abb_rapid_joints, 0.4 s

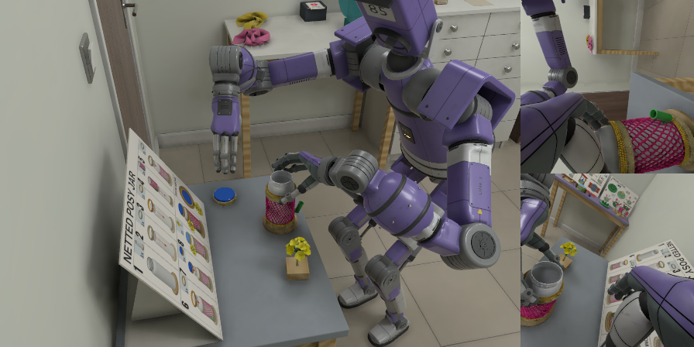R joints 107 28 -46 92 77 -88 -6, 573 -46 967, 0 0 -100, 50 87 0, 96, tips 15 -12 123, 21 106 124, 4 106 125, -13 107 122. L joints 67 44 -27 126 84 -61 -82, 485 50 903, 69 -39 -60, 46 89 -5, 88, tips 15 5 124, 21 -98 125, 4 -98 125, -13 -99 122. Torso joints 305. Camera 933 779 1588, -37 -70 -60, -88 47 0
T_ROB_R: MoveAbsJ [107.2,27.9,-46.5,92.0,77.2,-87.8,-5.9], vmax, fine, tool0;
T_ROB_R: g_MoveTo 96.0;
T_ROB_R: Set_thumb [15.0,-12.1,123.1];
T_ROB_R: Set_index [21.1,105.7,124.2];
T_ROB_R: Set_middle [4.0,106.4,125.3];
T_ROB_R: Set_ring [-12.5,106.7,121.6];
T_ROB_L: MoveAbsJ [66.7,44.1,-27.4,126.3,84.0,-61.3,-81.5], vmax, fine, tool0;
T_ROB_L: g_MoveTo 88.1;
T_ROB_L: Set_thumb [15.3,5.0,123.9];
T_ROB_L: Set_index [21.4,-98.1,124.9];
T_ROB_L: Set_middle [4.0,-98.1,125.2];
T_ROB_L: Set_ring [-12.7,-98.6,121.8];
Set_torso [304.5];

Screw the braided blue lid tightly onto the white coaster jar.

T_ROB_R: MoveAbsJ [102.2,31.4,-45.7,93.1,78.3,-85.4,-12.2], vmax, fine, tool0;
T_ROB_R: g_MoveTo 82.0;
T_ROB_R: Set_thumb [15.1,-1.2,124.3];
T_ROB_R: Set_index [21.0,96.5,125.4];
T_ROB_R: Set_middle [4.0,97.0,125.3];
T_ROB_R: Set_ring [-12.5,97.2,121.7];
T_ROB_L: MoveAbsJ [61.2,49.1,-24.3,132.2,85.1,-59.5,-82.2], vmax, fine, tool0;
T_ROB_L: g_MoveTo 89.0;
T_ROB_L: Set_thumb [15.4,5.0,124.0];
T_ROB_L: Set_index [21.3,-98.3,124.8];
T_ROB_L: Set_middle [4.0,-99.1,125.2];
T_ROB_L: Set_ring [-12.6,-98.8,121.7];
